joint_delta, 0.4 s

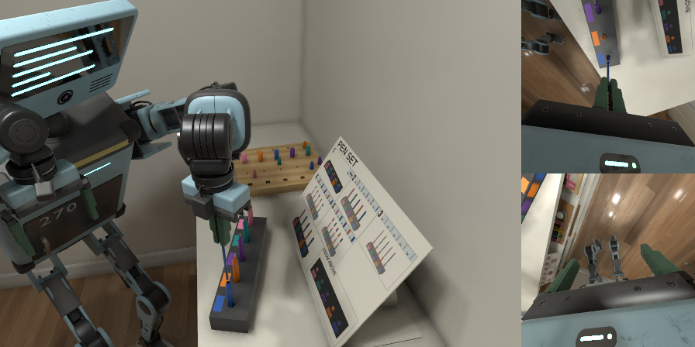R joints 150 34 -80 121 -56 99 -88, 347 -115 1065, 0 0 -100, 0 -100 0, 110. L joints 142 11 -90 64 -74 102 -30, 586 61 1044, 0 0 -100, 100 9 0, 4. Torso joints 334. Base. Camera 952 -259 1489, -54 65 -54, 79 62 -4

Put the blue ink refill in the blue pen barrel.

L492505497513496491506496
